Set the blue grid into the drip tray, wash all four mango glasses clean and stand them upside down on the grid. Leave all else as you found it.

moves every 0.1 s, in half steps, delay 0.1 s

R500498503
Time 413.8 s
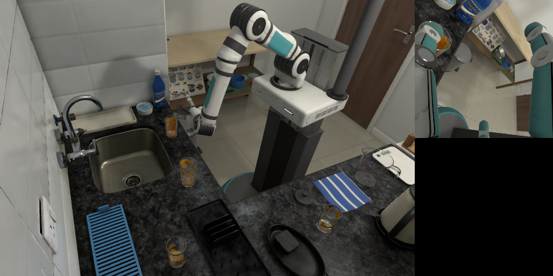C541 R489697515479540590597500522158t500410647i585472647m553573647r447573647l415472647e535578482

R500494497494506511500t500504500i496501500m498497500r502497500l504501500
R500486490487516528500t500507500i493502500m496494500r504494500l507502500
R500478483479524542500t500510500i491503500m494492500r506492500l509503500
R500470477473532552500t500510500i490503500m494491500r506491500l510503500
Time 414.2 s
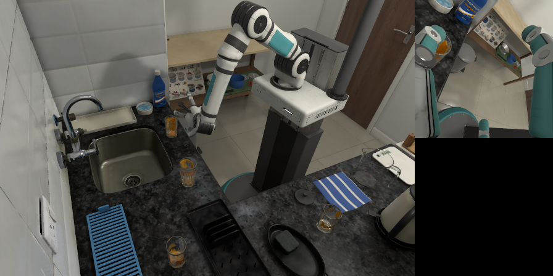C541 R489695513481543588598515514153t500415647i580474647m550568647r450568647l420474647e536577483

R500468473470538557500t500509500i490503500m494491500r506491500l510503500
R499468472470540557500t500506500i490504500m494491500r506491500l510504500
R498466473471542556500t500505500i490504500m493491500r507491500l510504500
R498466473471544556500t500505500i490504500m493491500r507491500l510504500
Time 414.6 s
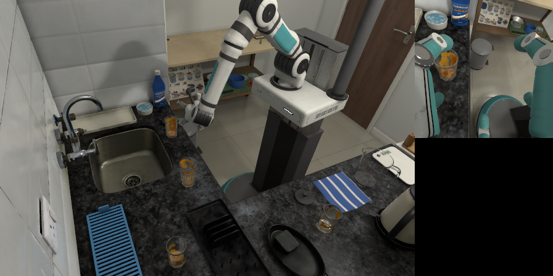C541 R489689507484554583582554480129t500426647i568478647m542558647r458558647l432478647e541569486

R500468473471544556500t500507500i490503500m493491500r507491500l510503500
R500468473472546554500t500508500i489503500m493491500r507491500l511503500
R499466472472548551500t500508500i489503500m493491500r507491500l511503500
R498466473470550550500t500508500i489503500m493491500r507491500l511503500
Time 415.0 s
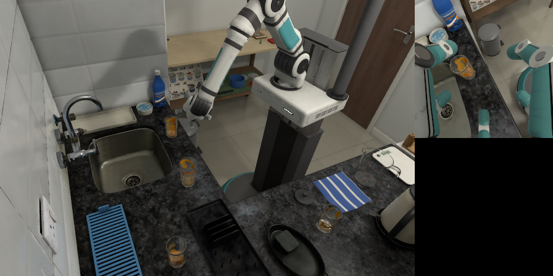C541 R489682500486565574541572444106t500434647i556482647m534547647r466547647l444482647e548562490

R499466474471552548500t500509500i489504500m493490500r507490500l511504500
R500466473471554546500t500509500i489504500m493490500r507490500l511504500
R499466472471554546500t500509500i489504500m493490500r507490500l511504500
R500466473472554544500t500509500i488504500m493491500r507491500l512504500
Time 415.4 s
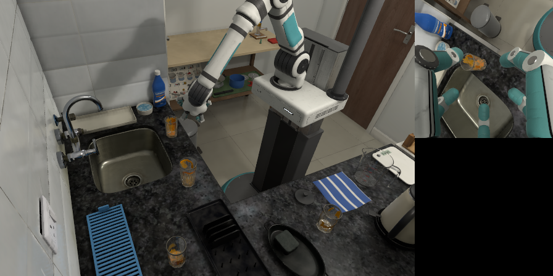C541 R489675493488576564488562423080t500445647i544486647m526536647r474536647l456486647e554556495

R500468473472556541500t500510500i494502500m497495500r503495500l506502500
R500468473470558540500t500511500i494502500m497496500r503496500l506502500
R499466474470560540500t500512500
R499466474470560537500t500502499i496501499m498497499r502497499l504501499
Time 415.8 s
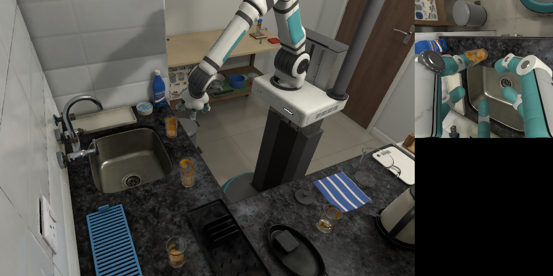C541 R488668486487585551439534429061t500457647i535489647m521529647r479529647l465489647e560551500

R500466473470562533500t500508497i488504495m492490495r508490495l512504495
R500466473470562533500t500503500i500500499m500500499r500500499l500500499
R499466474472564531500t500504499i497501499m498498499r502498499l503501499
R500468473470564527500t500507498i493502497m496494497r504494497l507502497
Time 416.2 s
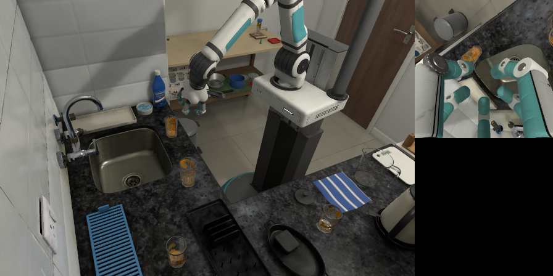C541 R488661479485591538407500462048t500464646i529491645m517524645r483524645l471491645e566548504

R500468473468566526500t500501501i504499502m503503502r497503502l496499502
R499466474469566524500
R499466474469566522500t500497502
R500466473468568519500m502503501r498503501
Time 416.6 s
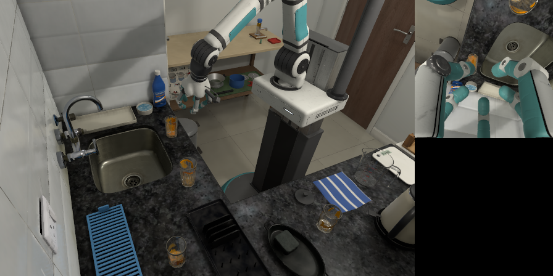C541 R488654472482595525403478514050t500466647i531490646m519526646r481526646l469490646e571546508

R500466473470568517500
R500466473468568516500
R500466473466568512500
R502466474466568509500
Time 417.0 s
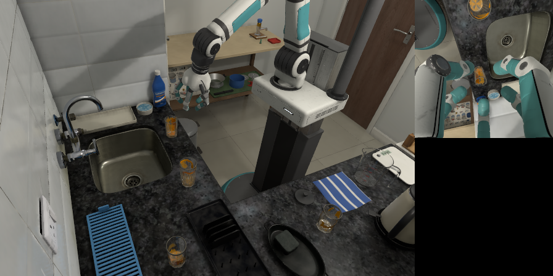C541 R488647465480597511427477565053t500465647i533490647m520528647r480528647l467490647e575544511

R499468474466568509500
R500468473465568506500
R500466473465566504500
R500466473463566503500
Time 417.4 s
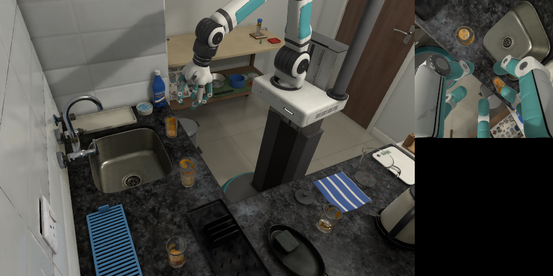C541 R487640458476597497471496596053t500465647i533490647m520528647r480528647l467490647e579543514

R501468476462566501500
R501468476461566499500
R500470477465560496500
R500474480471548496500
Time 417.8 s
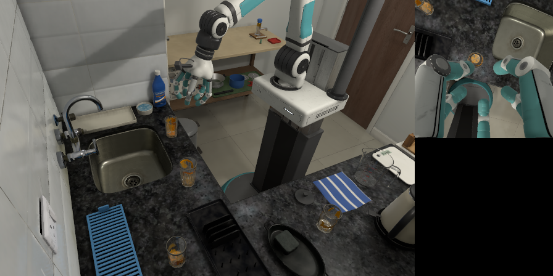C541 R487633451471594483520523595053t500465647i533490647m520528647r480528647l467490647e583542517

R501484488481530496500
hold
hold
R500498503500500500500
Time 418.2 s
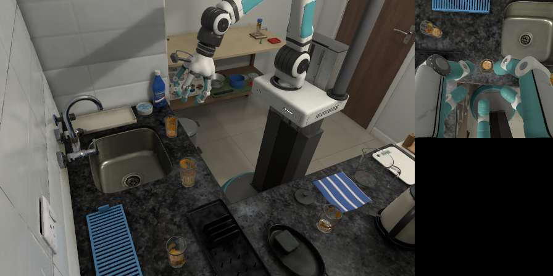C541 R487631448470593478538533587053t500465647i533490647m520528647r480528647l467490647e585542518

hold
B501499500
B507495498
B517487495
B528478492
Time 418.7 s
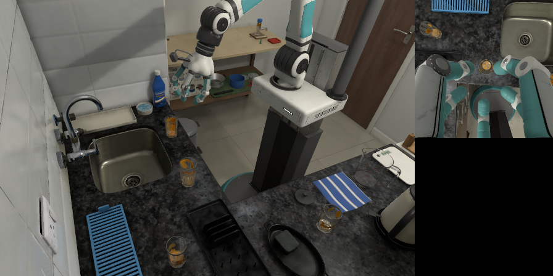C541 R486630449469593478538533586053t500465647i533490647m520528647r480528647l467490647e584542518

B537471489
B543467487
R497500500500500500500 B544466487
B542468488
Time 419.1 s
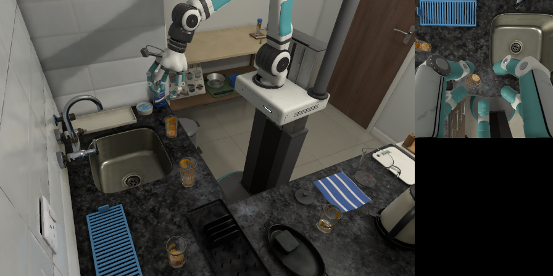C541 R460631455469593479541533585053t500465647i533490647m520528647r480528647l467490647e564542521

B536472489
B528478491
B518486495
B508494498
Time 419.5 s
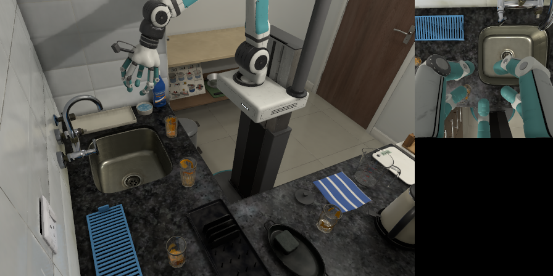C541 R439631461468593480544533584053t500465647i533490647m520528647r480528647l467490647e544542524

hold
R506498499
hold
hold
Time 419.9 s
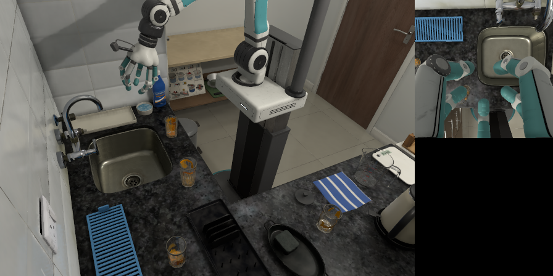C541 R439630461468593480544533584053t500465647i533490647m520528647r480528647l467490647e542542525

hold
hold
hold
hold
R500502503
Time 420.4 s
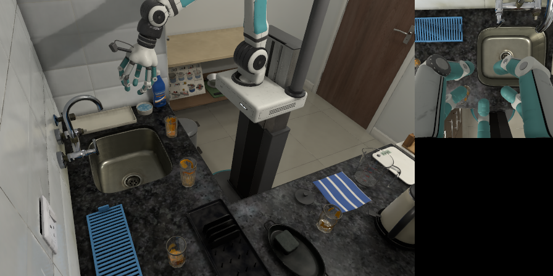C541 R438631461468593480544533584053t500465647i533490647m520528647r480528647l467490647e541542525

R500510503e500512500
R500524503e500526500
R502536504e500538500
R502544504e500542500
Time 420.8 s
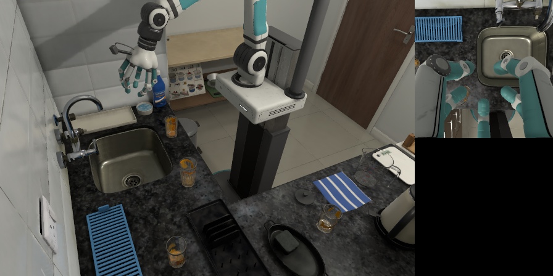C541 R438634461468593480544533584053t500465647i533490647m520528647r480528647l467490647e541544524

R500550503e498542499
R500546503e498540499
R500540503e500540500
R500538503e500540500
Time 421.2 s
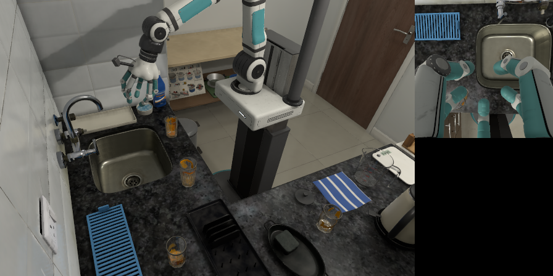C541 R438644461468593480544533584053t500465647i533490647m520528647r480528647l467490647e541554524

R500536503e502540501
R500538503e500540500
R502536504e502540501
R502538504e500540500
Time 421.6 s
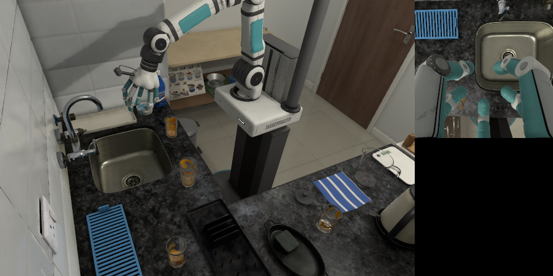C541 R438653461468593480544533584053t500465647i533490647m520528647r480528647l467490647e541562524

R500536503e500540500
R500538503e500540500
R500538503e500540500
R502536501e500540500
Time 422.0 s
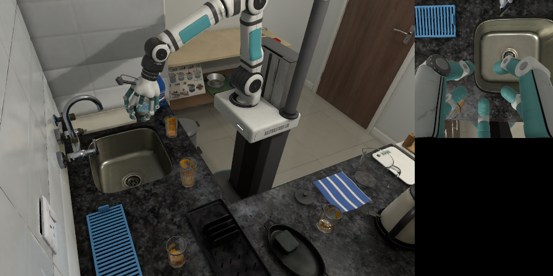C541 R438662461468593480544533584053t500465647i533490647m520528647r480528647l467490647e541571524

R502530501e502540501
R500518503e503532502
hold
hold
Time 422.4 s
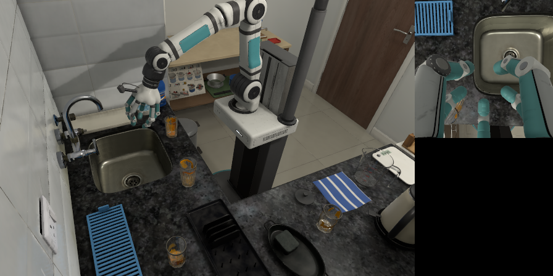C541 R438669461468593480544533584053t500465647i533490647m520528647r480528647l467490647e541580524

hold
hold
hold
R496508495506482502500
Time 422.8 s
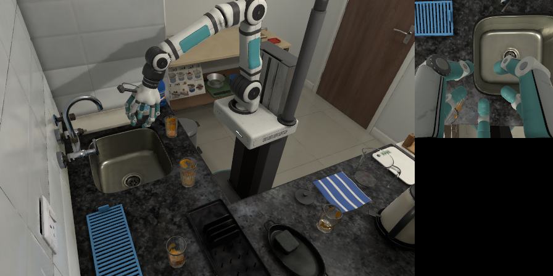C541 R438669461468593480544533584053t500465647i533490647m520528647r480528647l467490647e541580524

R488516486510462503500
R480522477515444504500
R475526474518434506500
R474530471518428506500
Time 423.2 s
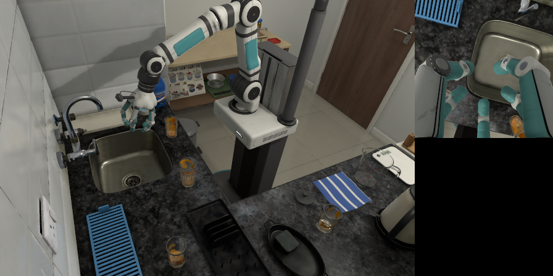C541 R435672457472594479514525596053t500465647i533490647m520528647r480528647l467490647e536581521

R476530472515426506500
R476530472514426508500
R474530471514426508500
R476530469511426508500
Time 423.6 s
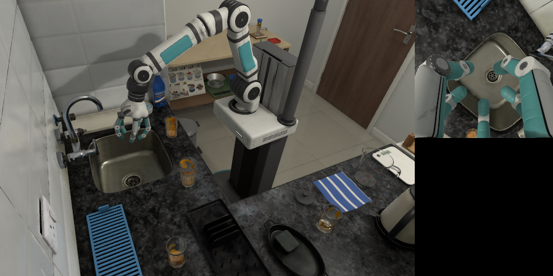C541 R430680450480595478460512591053t500465647i533490647m520528647r480528647l467490647e525584515

R477530470510426507500
R476528472508426509500
R474528471506426509500
R476530472506426509500
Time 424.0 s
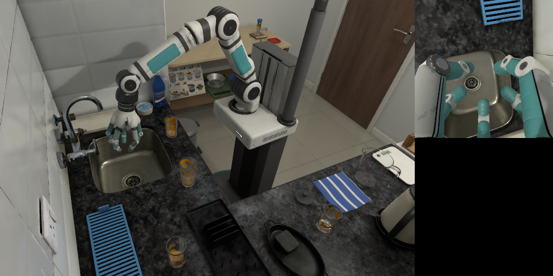C541 R424686443487596476417503556053t500465647i533490647m520528647r480528647l467490647e515589509

R476530472506426509500
R474530471503424510500
R474530471502424511500
R476530472502426511500
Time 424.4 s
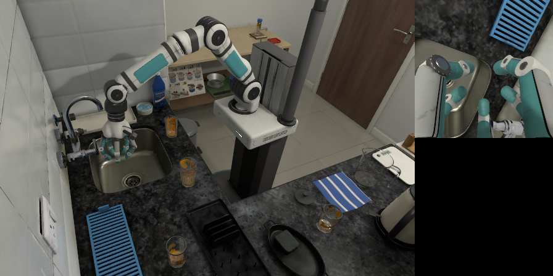C541 R419694436495597474400495502053t500465647i533490647m520528647r480528647l467490647e505596503

R477530470500426510500
R477530470497424510500
R476530472496424512500
R478528473495426514500
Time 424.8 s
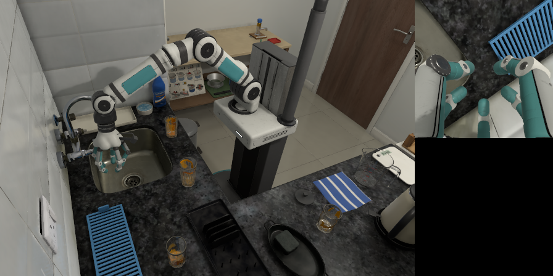C541 R414701429503596473416488448053t500465647i533490647m520528647r480528647l467490647e496606497

R478528473495426514500
R478530473492426514500
R476530472492426514500
R478530473491428516500
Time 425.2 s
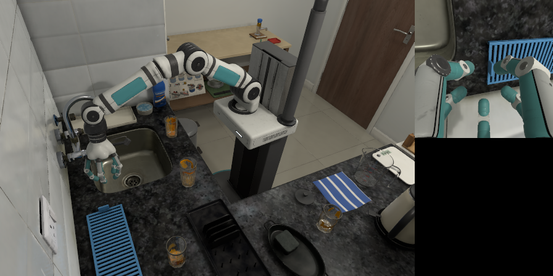C541 R409708422508596472458478412053t500465647i533490647m520528647r480528647l467490647e488617492

R479530472488428516500
R479528474488428516500
R481528476488432516500
R486524479489442514500
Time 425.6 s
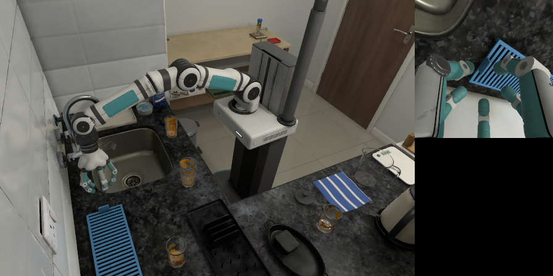C541 R404714416513595471513469406053t500465647i533490647m520528647r480528647l467490647e481631487

R489516484489454512500
R495506494492476507500
R499500502498492503500
hold
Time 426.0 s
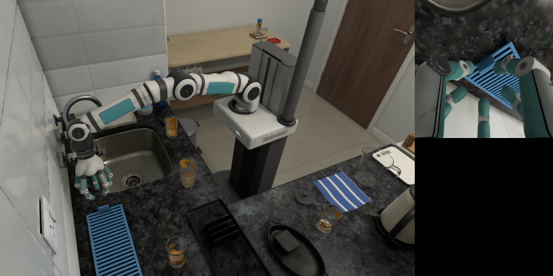C541 R402718412515594469540466415053t500465647i533490647m520528647r480528647l467490647e478642485

hold
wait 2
R501498506
R502496507
hold
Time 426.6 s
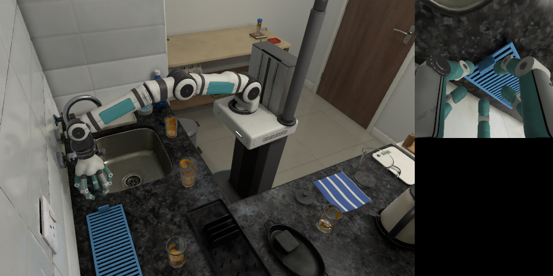C541 R401718413515594469540466415053t500465647i533490647m520528647r480528647l467490647e478641485

hold
hold
R508516493
R515534484500502500500
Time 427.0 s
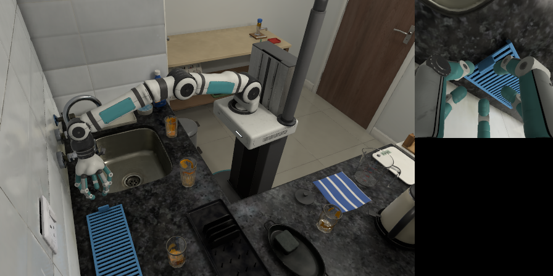C541 R402718413515594469540466415053t500465647i533490647m520528647r480528647l467490647e478641485

R517542480
R514538481
R511536486
R507532490t500502500i498500500m499498500r501498500l502501500
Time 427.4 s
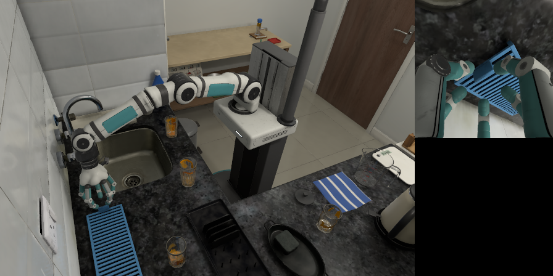C541 R405727408515594469540466415053t500465647i533490647m520528647r480528647l467490647e478644483

R508528493t500505500i494501500m497496500r503496500l506502500
R508526493t500505500m497496500
R505520494t500505500i494502500m497496500r503496500l506501500
R504516495t500505500i494502500m497496500r503496500l506502500
